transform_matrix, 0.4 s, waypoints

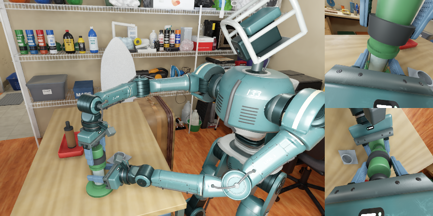R 596 -214 153, 1 -1 -100, 79 61 0, 65. L 606 -225 71, 62 -76 -19, -78 -63 0, 55. Base. Camera 745 405 628, -53 -74 -42, -82 57 2
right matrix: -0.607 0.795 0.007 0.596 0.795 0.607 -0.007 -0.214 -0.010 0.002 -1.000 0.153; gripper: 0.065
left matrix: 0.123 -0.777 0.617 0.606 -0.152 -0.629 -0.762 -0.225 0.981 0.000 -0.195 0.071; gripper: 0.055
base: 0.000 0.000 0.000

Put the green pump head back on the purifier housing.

right matrix: -0.607 0.795 0.005 0.600 0.795 0.607 -0.006 -0.216 -0.008 0.001 -1.000 0.151; gripper: 0.055
left matrix: 0.134 -0.775 0.617 0.608 -0.160 -0.631 -0.759 -0.223 0.978 0.002 -0.208 0.066; gripper: 0.045
